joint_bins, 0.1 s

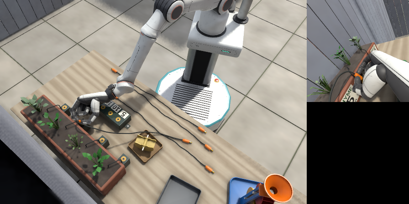R joints 36 68 79 27 -46 80, 775 -510 86, 92 -11 -38, -12 -99 -1, 0, tips 23 51 155, 26 81 156, 9 64 89, -14 62 79, -31 60 72. Torso joints 585. Base. Camera 1199 -40 1086, -53 -13 -83, -26 96 1

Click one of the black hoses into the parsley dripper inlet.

128 128 128 128 127 128 0 128 128 128 128 128 128 128 128 128 128 128 128 128 128 128 128 128 128 128
